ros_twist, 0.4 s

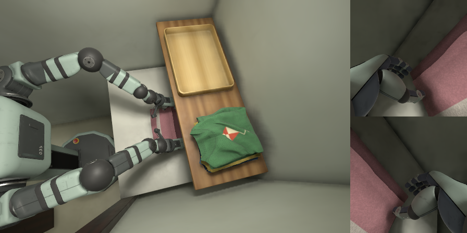R 676 -85 48, 6 0 -100, 100 2 6, 48, tips 12 9 104, 18 70 105, 4 70 105, -11 70 102. L 675 130 47, 7 1 -100, -100 1 -7, 49, tips 13 -8 104, 18 -70 105, 3 -70 105, -11 -71 102. Base. Camera 539 -209 965, 16 29 -94, 97 -22 10

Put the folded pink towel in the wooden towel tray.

right_twist: {linear: {x: -0.003, y: 0.001, z: 0.055}, angular: {x: 0.00, y: 0.00, z: 0.00}}
right_gripper: {position: 0.048}
right_thumb: {thumb_x: 0.000, thumb_y: 0.000, thumb_z: 0.000}
right_index: {index_x: 0.000, index_y: 0.000, index_z: 0.000}
right_middle: {middle_x: 0.000, middle_y: 0.000, middle_z: 0.000}
right_ring: {ring_x: 0.000, ring_y: 0.000, ring_z: 0.000}
left_twist: {linear: {x: -0.005, y: -0.002, z: 0.056}, angular: {x: 0.00, y: 0.00, z: 0.00}}
left_gripper: {position: 0.048}
left_thumb: {thumb_x: 0.000, thumb_y: 0.000, thumb_z: 0.000}
left_index: {index_x: 0.000, index_y: 0.000, index_z: 0.000}
left_middle: {middle_x: 0.000, middle_y: 0.000, middle_z: 0.000}
left_ring: {ring_x: 0.000, ring_y: 0.000, ring_z: 0.000}
cmd_vel: {linear: {x: 0.000, y: 0.000}, angular: {z: 0.000}}
